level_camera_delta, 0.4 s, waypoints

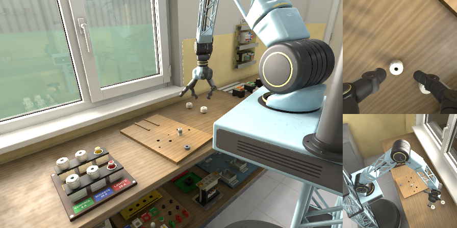R 161 418 1159, 0 100 -1, -98 0 20, 50, tips 0 -37 176, 30 124 157, 0 36 178, -30 120 161. Camera 544, -2 41 91, 100 5 0

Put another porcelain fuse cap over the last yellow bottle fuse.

R519525525501489500501t500500500i500500500m500500500r500504496
